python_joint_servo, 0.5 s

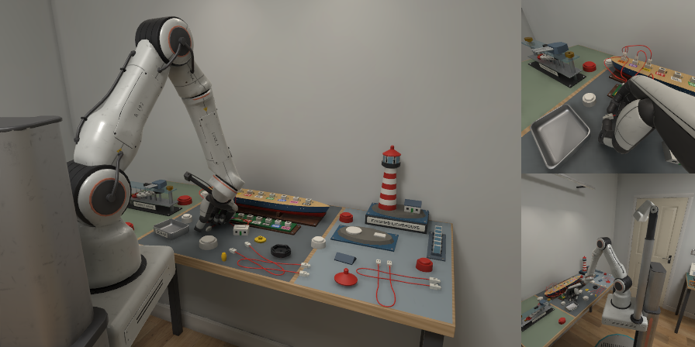R joints 31 31 129 -67 -45 82, 546 -67 -1, 5 49 -87, 100 -10 1, 5, tips 24 48 154, 25 86 157, 9 62 105, -14 57 94, -30 56 84. Torso joints 554. Base. Camera -574 -410 534, 95 11 -29, 11 -99 -2
arm.servo_j([0.533, 0.541, 2.254, -1.164, -0.789, 1.434])
arm.gripper.move(0.005)
arm.move_thumb(0.024, 0.048, 0.154)
arm.move_index(0.025, 0.086, 0.157)
arm.move_middle(0.009, 0.062, 0.105)
arm.move_ring(-0.014, 0.057, 0.094)
arm.move_little(-0.030, 0.056, 0.084)
torso.move(0.554)
base.move(0.000, 0.000, 0.000)

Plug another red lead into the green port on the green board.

arm.servo_j([0.545, 0.539, 2.249, -1.183, -0.794, 1.446])
arm.gripper.move(0.004)
arm.move_thumb(0.024, 0.047, 0.155)
arm.move_index(0.025, 0.086, 0.156)
